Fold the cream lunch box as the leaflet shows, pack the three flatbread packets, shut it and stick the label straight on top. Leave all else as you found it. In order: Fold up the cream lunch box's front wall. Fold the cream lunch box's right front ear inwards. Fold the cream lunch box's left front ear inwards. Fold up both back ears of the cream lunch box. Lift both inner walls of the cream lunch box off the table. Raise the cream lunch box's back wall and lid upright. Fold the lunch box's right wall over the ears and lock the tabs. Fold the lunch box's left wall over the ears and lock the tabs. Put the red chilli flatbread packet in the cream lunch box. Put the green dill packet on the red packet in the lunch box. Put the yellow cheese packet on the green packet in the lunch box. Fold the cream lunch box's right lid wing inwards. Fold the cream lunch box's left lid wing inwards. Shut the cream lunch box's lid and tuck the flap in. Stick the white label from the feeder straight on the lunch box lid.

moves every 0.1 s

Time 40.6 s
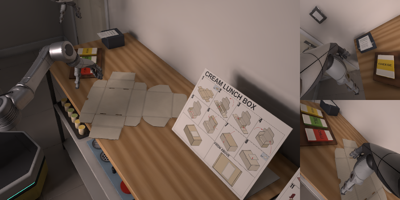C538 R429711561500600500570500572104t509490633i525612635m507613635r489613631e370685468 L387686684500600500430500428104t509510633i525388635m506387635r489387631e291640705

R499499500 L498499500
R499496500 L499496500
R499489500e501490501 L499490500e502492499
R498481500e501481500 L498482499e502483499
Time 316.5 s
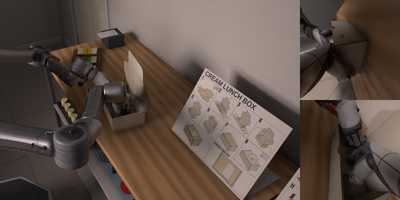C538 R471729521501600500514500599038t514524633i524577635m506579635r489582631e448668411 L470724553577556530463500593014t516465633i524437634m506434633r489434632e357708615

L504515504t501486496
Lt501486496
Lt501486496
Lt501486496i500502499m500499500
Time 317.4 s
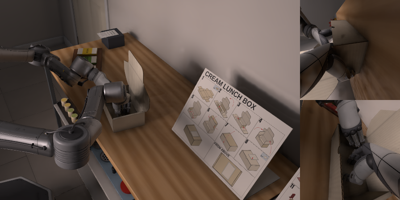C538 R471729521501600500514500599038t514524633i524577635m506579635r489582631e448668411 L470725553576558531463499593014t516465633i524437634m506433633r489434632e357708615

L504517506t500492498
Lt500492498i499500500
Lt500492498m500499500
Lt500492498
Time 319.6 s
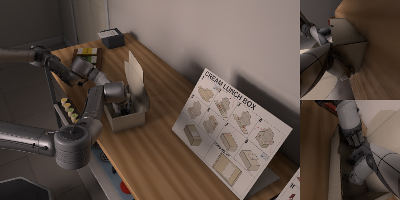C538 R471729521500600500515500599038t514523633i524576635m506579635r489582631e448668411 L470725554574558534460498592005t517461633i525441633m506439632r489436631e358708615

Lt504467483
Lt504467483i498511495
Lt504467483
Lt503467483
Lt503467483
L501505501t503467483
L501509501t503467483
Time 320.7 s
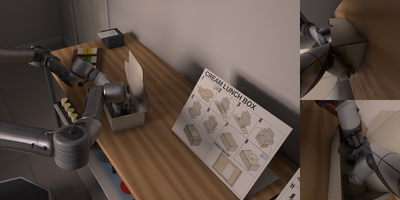C538 R471729520501600500515500599038t514524633i524577635m506579635r489582631e448668411 L470726554574558533460498592004t517461633i523441632m506440631r489436631e358708614

Lt504467483
Lt504467483
Lt504469484i500511495m500501500
L502518502t502476489i500506497m500499501
L502519502t501482493i500503499m500497502
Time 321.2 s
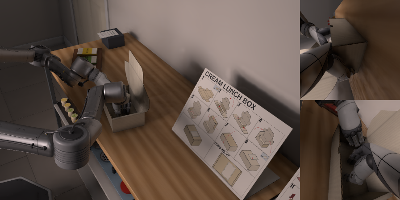C538 R471729520501600500515500599038t514524633i524577635m506579635r489582631e448668411 L470726554574558533461498592005t517462633i523442632m506439632r489436631e358708614

Lt501485495i500501500m500496502
Lt501487496i501499501m500496502
Lt501488497i501498501m500497501
Lt501489497
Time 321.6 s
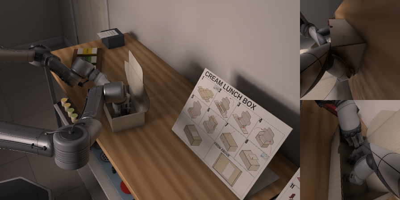C538 R471729520501600500515500599038t514524633i524577635m506579635r489582631e448668411 L470727553574559532461498592010t516464634i524440633m506435634r489436631e358708614

Lt501490497i500498500
Lt501490497i500498500m500499500
Lt501491497
Lt501491497
Lt500491497m500499500
Lt501491498
Lt501491498i500499501
Lt501491498
Lt501491497
Lt501491498
Lt501491498
Lt501491498
Lt501491498
Lt501491497
Lt501491497
Lt501492497
Lt500492498
Lt500492498
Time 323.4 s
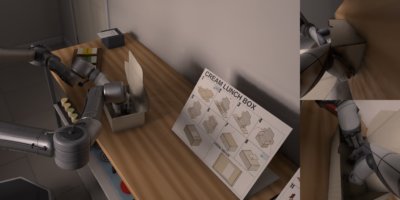C538 R471729520500600500515500599038t514524633i524577635m506579635r489582631e448668411 L470727553574560531462499593014t516465634i524437634m506433634r489436631e358707615

Lt501491498
Lt501491498
Lt501491498
Lt501491498
Lt501491498
Lt501491498
Lt501491497
Lt501492497
Lt501492497
Lt500492498
Lt501491498
Lt501491498
Lt501491498
Lt501491498
Lt501491498
Lt501491498
Lt501491498
Lt501491497
Lt501492497
Lt501492498
L502512504t500494499i500499500m500500501r500499500
L501508503t500498500i500496501m500499501r500497500
L500503502t500502500i501495501r500495500
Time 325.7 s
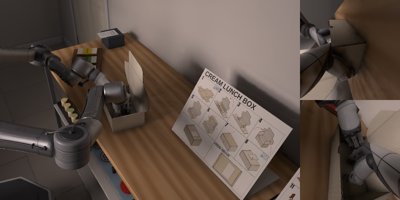C538 R471729521500600500515500599038t514523633i524577635m506579635r489582631e448668411 L470727553574559531462499593016t516466634i524435635m506432635r489434631e358707615

L499499501i501495501m500499501
L500498500t499505500i500495500m500496500r500495500
L500497498t500502500i500498500m500498500r500498500
L501497497t499504500i500496500m500496500r500496500
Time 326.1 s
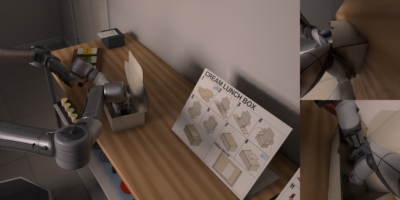C538 R471729521500600500515500599038t514523633i524576635m506579635r489582631e448668411 L470725552577556531463499593024t515470634i525430635m506430635r489429632e357709614

L501497497t500501500i500498500m500499500r500498500
L501496496t499504500i500495500m500495500r500495500
L501495496t500501500i500499500m500499500r500499500
L499490498498500504500t499504500i500496500m500496500r500496500
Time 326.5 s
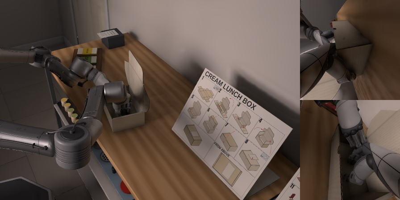C538 R471729521500600500515500599038t514523633i524576635m506579635r489582631e448668411 L470723551578555530464500593032t514474634i525426635m506426635r489426632e358709614

R499509499 L495484500496500509500t499506499i500494500m500494500r500494500
R499499499 L493479502496500512500t499508499i500492500m500492500r500492500
R499485499 L493479503495500513500t499505500i500495500
R500469496t500498500 L492478502495500513500t500501500
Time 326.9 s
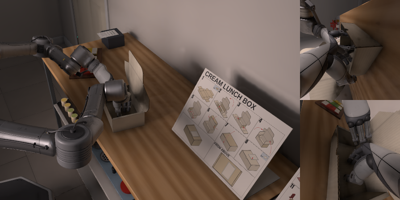C538 R472726521500600500515500599042t514522634i525580636m506580636r489582631e448667410 L468716552567569526464500593047t513482634i525419635m506418635r489418632e361696618

R499458491m500501500 L490478501495500513500
R499453486 L493485501497500509500
R500455483
R501470488 L500500500
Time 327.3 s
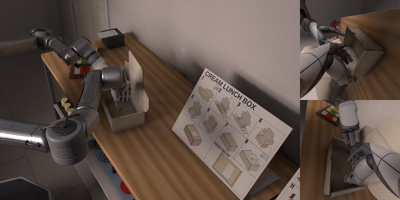C538 R472707515501600500515500599044t514521634i525580636m506581636r489582631e447657405 L465711552560577523464500593046t514480634i525419635m506418635r489418632e363687620

R500488495
hold
hold
hold
hold
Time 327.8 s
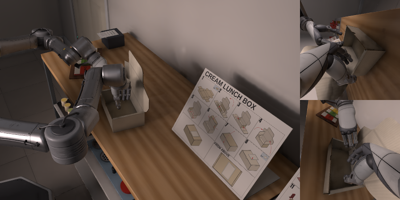C538 R472706514500600500515500599044t514521634i525580636m506581636r489582631e446655404 L466711552560577523464500593046t514480634i525419635m506418635r489418632e363687620

L498499499
L497499500
hold
R499499500
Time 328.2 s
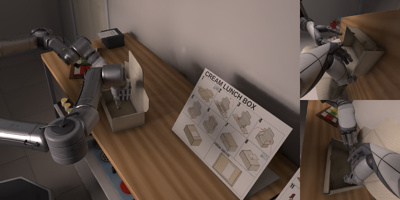C538 R472706514500600500515500599044t514521634i525580636m506581636r489582631e446655404 L465711552560577523464500593046t514480634i525419635m506418635r489418632e363687620

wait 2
R499498499 L499498499
R499494499e500494501 L499494499e501496499
R499488500e500487502 L499487499e501489499
R499481500e501482502 L499481500e501482499
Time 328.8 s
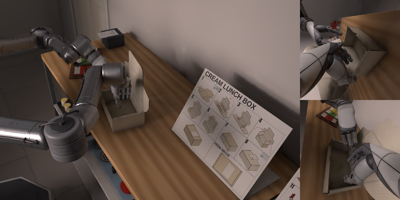C538 R472704514500600500515500599044t514521634i525580636m506581636r489582631e446652404 L465708552560577523464500593046t514480634i525419635m506418635r489418632e363684620

R498475500e501479502 L499476500e501478499
R499470499e500476502 L499471500e502474500
R499475499e500479502 L499475499e502478500
R499482500e501484502 L499482499e501483499
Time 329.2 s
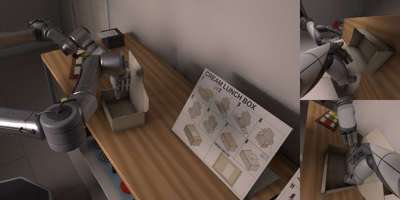C538 R472693514500600500515500599044t514521634i525580636m506581636r489582631e446642404 L465698552560576524464500593046t514480634i525419635m506418635r489418632e363674621

R499481500e501483502 L499481499e501482499
R499480500e501482502 L499480500e501481499
R499479500e501481502 L498479500e501481499
R499479500e501481502 L499479500e501480499
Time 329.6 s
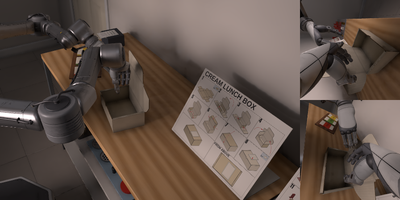C538 R472685514500600500515500599044t514521634i525580636m506581636r489582631e446634404 L465690552560577524464500593046t514480634i525419635m506418635r489418632e363666621

R499477500e501480502 L499477499e501479499
R499477499e501479502 L499477499e501478499
R499477499e501478502 L499477499e501478499
R499477499e501478502 L499477500e501478499
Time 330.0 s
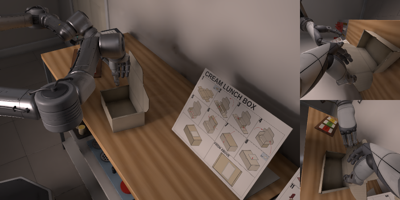C538 R472676514500600500515500599044t514521634i525580636m506581636r489582631e446624404 L465680552560577523464500593046t514480634i525419635m506418635r489418632e363657620

R498478500e501479502 L499478500e501479499
R498483500e501483502 L499483500e500482499
R499490500e501491502 L499490499
Re501497503
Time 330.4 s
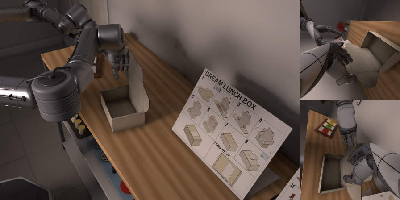C538 R472669514500600500515500599044t514521634i525580636m506581636r489582631e446617404 L465673552560577523464500593046t514480634i525419635m506418635r489418632e363649620

hold
hold
hold
hold
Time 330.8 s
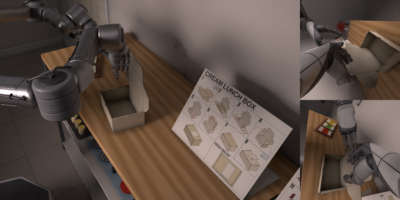C538 R472669514500600500515500599044t514521634i525580636m506581636r489582631e446617404 L465673552560577523464500593046t514480634i525419635m506418635r489418632e363649620

R502508483500508500500t499497501i500503500m500503500r500503500 L491503510497494502500t499503500i500496500m500497500r500497500
R506517466500516500500t499494501i500507500m500506500r500506500 L483508520493487504500t499506500i500493500m500493500r500493500
R508522458501520500500t499494500 L479511524491485504500t498510500i500490500m500490500r500490500
R508521459501520500500 L479510525492485504500t498511500i500489500m500489500r500489500
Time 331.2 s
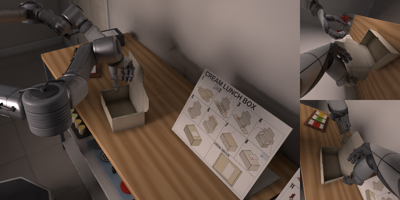C538 R475676501500600501536499593055t513515634i525587636m506587636r489587631e443619394 L458677560552582525448507585061t512488634i525410635m506410635r489409632e356653623

R508522459500519500500 L479511525492484505500t498511500i500489500m500489500r500489500
R508522460499519500500 L480511526492484505500t498511500i500489500m500489500r500489500
R508522460499519500500 L480511525492484505500t498511500i500489500m500489500r500489500
R508522460500519500500 L480511525492484505500t498511500i500492501m500489500r500489500
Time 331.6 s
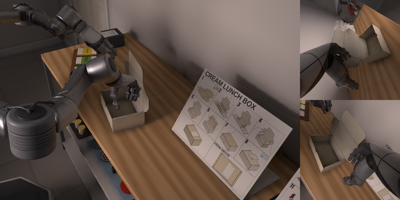C538 R479685484500600500561500579057t513514634i525587636m506587636r489587631e436625381 L449682571540588525429512570090t510502634i525396636m507396635r489395632e345657627

R508522459500519499500 L480511525492485504500t498510499i500489499m500489500r500490499
R507519462500518499500e487508481 L480511525492485504500t499510497i500490497m500489498r500489497
R504512476499511500500 L479511526492484505500t499510495i500489495m500489496r500489495
R501504492499504500500 L479511526492484505500t499512494i500488494m500489494r500490495
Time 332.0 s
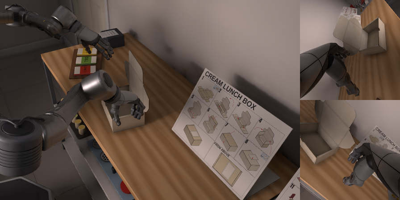C538 R482692471500600500576500565057t513514634i525587636m506587636r489587631e431628372 L441687581528593522415514550104t508514631i525383632m507382633r489382628e333659629

L480512527492484505500t499512495i500488493m500489493r500491494
L480511527492485505500r500493495
L480510526492485505500
L479511525492485505500t500501499
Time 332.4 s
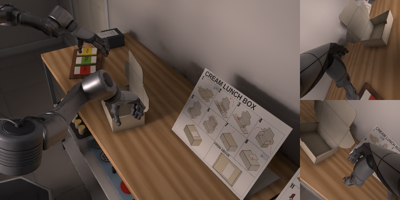C538 R482692472500600500576500565057t513514634i525587636m506587636r489587631e431628372 L432693592518597514405513528104t507524627i525373626m507373627r488373623e322660631

L479511526492484505500r500499500
L480511526492484505500
L480511526492484505500
L480512526492485504500
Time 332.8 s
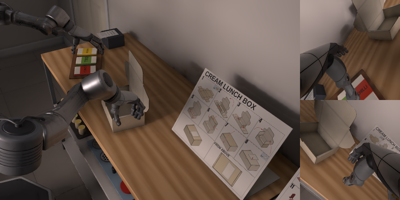C538 R482692472500600500576500565057t513514634i525587636m506587636r489587631e431628372 L423698603508600505400508504104t507524626i525373626m507373627r488373623e312659632

L480514524493486504500t500501500
L482518521494487504500
L488528515496491503500
L493536509498495502500
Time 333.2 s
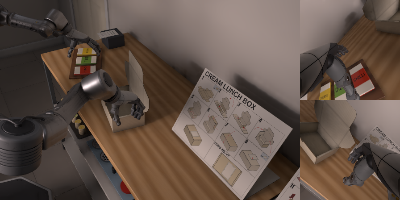C538 R482692472500600500576500565057t513514634i525587636m506587636r489587631e431628372 L417708611504600497401503488104t507525626i525373626m507373627r488373623e304660631

L496526503499498501500
hold
hold
hold
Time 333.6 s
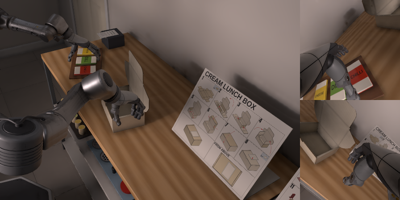C538 R482692472500600500576500565057t513514634i525587636m506587636r489587631e431628372 L416712611503600497401503487104t507525626i525373626m507373627r488373623e303663630

L499499500
hold
L500499501
hold
hold
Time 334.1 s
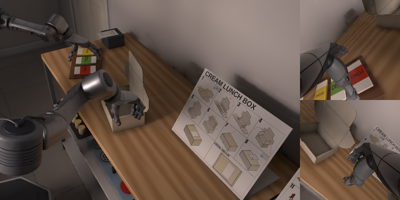C538 R482692472500600500576500565057t513514634i525587636m506587636r489587631e431628372 L417712612503600497401503487104t507525626i525373626m507373627r488373623e303663630

hold
L499519499500499500500
L498538500
L498540499500499500500
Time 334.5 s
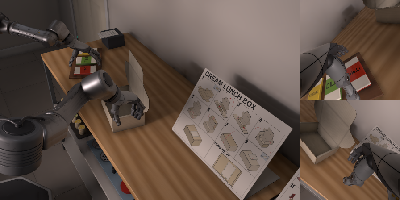C538 R482692472500600500576500565057t513514634i525587636m506587636r489587631e431628372 L416722612503600497401502486104t507525626i525373626m507373627r488373623e303668628

L498529499
L499515499
hold
hold
L499499499t500499500i500504502m500503501r500502501
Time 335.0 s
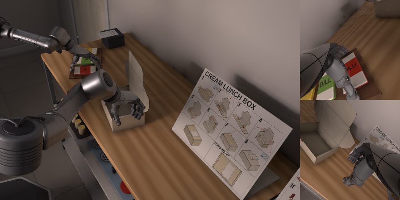C538 R482692472500600500576500565057t513514634i525587636m506587636r489587631e431628372 L416728612503600497401503485104t507525626i525373626m507373627r488373623e302673625

Lt501495501i500507504m500506504r500506504
hold
Lt501495501i500505503m500505503r500505503
Lt501495503i500505503m500505503r500505503
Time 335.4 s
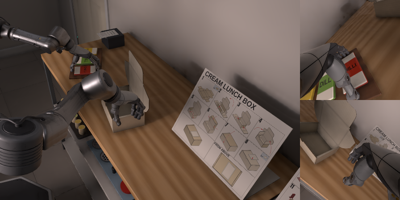C538 R482692472500600500576500565057t513514634i525587636m506587636r489587631e431628372 L416728612503600497401503485104t508520627i525380630m507379631r489378627e302673625

Lm500505503r500505503
Lt500496503i500504503m500505503r500504503
Lt500496503i500505503m500505503r500505503
Lt501495502i500506502m500506502r500505502
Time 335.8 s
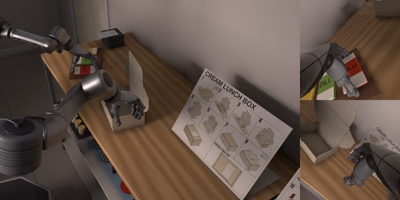C538 R482692472500600500576500565057t513514634i525587636m506587636r489587631e431628372 L416728612503600497401503485104t508516630i525384634m507383634r489384630e302673625

Lt500499500i500504502m500506502r500506501
Li500502501m500507501r500505500
Li500499500r500499500
hold
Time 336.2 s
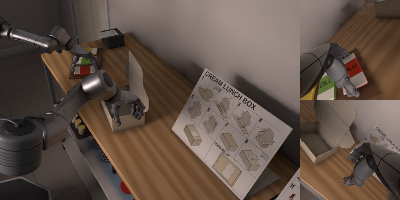C538 R482692472500600500576500565057t513514634i525587636m506587636r489587631e431628372 L416728612504600497401503485104t508517630i525385634m507386635r489388631e302673625

hold
Li500501500m500499500
Lt500493502i500506502m500501500r500501500
Lt500488503i500508502m500503500r500502500
Lt500485504i499510503m500505501
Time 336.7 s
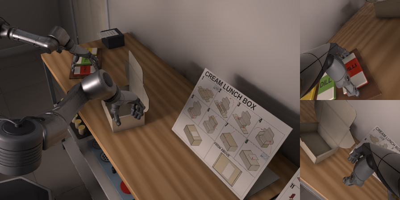C538 R482692472500600500576500565057t513514634i525587636m506587636r489587631e431628372 L416728612504600497401503485104t508514631i525386634m507386634r489386631e302673625

Lt500487503
Lt499488503m500506501
Lt499487503m500505501
Lt499488503
Lt499487503
L499498500t499487503
L499485500t499487503i500509503
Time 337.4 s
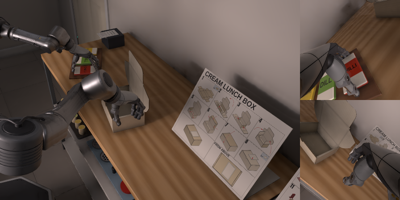C538 R482692472500600500576500565057t513514634i525587636m506587636r489587631e431628372 L416728612503600497401503485104t508514631i525386634m507387635r489386631e302673625

L499469499t499487503
L499454499t499487503
L501449497500501500500t499487502
L506456489500505500500t499487502
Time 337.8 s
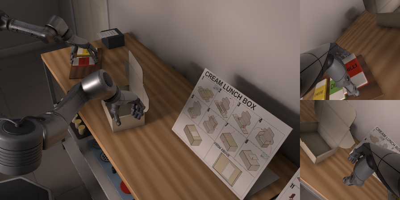C538 R482692472500600500576500565057t513514634i525587636m506587636r489587631e431628372 L416712611503600497401503486104t508514631i525386634m507387635r489386631e303664630

L512467481500509500500t499487502
L517479472500513500500t499489502
L522488465500515500500t498490502m500506501r500503501
L524494459500517500500t498490502
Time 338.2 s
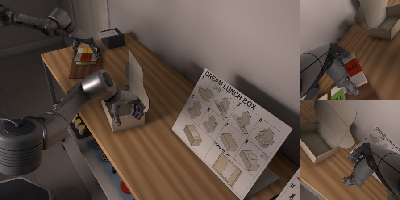C538 R482692472500600500576500565057t513514634i525587636m506587636r489587631e431628372 L423702600503600497400503503104t508513632i526385634m507386635r489385630e313660631

L526496457500519500500t498490502i499510503
L526497457499519500500t498489502
L526498457499519499500t498488502
L525498457499519499500t498488502m500504500
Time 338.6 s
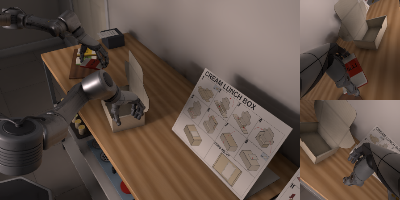C538 R482692472500600500576500565057t513514634i525587636m506587636r489587631e431628372 L435702582501600496405502530104t508514631i525386634m507387635r489386631e330663628

L525498456500519499500t498489502r500503501
L526498456500519500500t498489502
L526499457500519500500t498490502m500506501
L525499457499519499500t498490502r500504501
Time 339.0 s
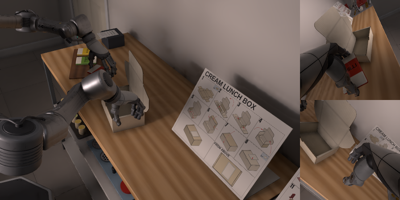C538 R482692472500600500576500565057t513514634i525587636m506587636r489587631e431628372 L446702564500600496417502556104t508513631i525386634m507386635r489386631e349664622

L525499457499519499500t498490502
L525498457500518499500t498489502
L525498457500518499500t498489502
L524499457499519500500t498489502
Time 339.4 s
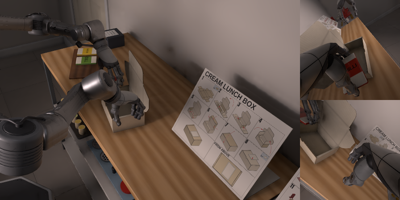C538 R482692472500600500576500565057t513514634i525587636m506587636r489587631e431628372 L457702546499600496435502576104t508514631i525386634m507387635r489386631e368664611

L524500458499519500500t498489502
L523503460500517499500t498489502
L521508464500515499500t498489502
L515522476500510499500t498490502
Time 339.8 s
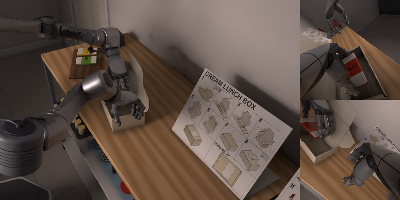C538 R482692471500600500576500565057t513514634i525587636m506587636r489587631e431628372 L468704529498600496457502590104t508514631i525386634m507387635r489386631e384662597

L508537489500505499500t498490502
L503548498500502499500t498490502
L500551501t498490502
L498542502t498489502
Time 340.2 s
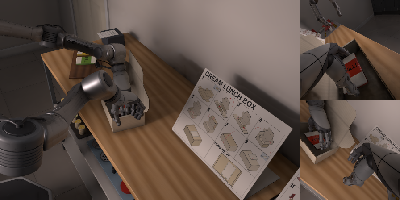C538 R482692472500600500576500565057t513514634i525587636m506587636r489587631e431628372 L471722526497600496462502593104t508514631i525386634m507387635r489386631e386669589

L498527502t498489502
L498512501t497490502
Lt497490502
Lt497490502
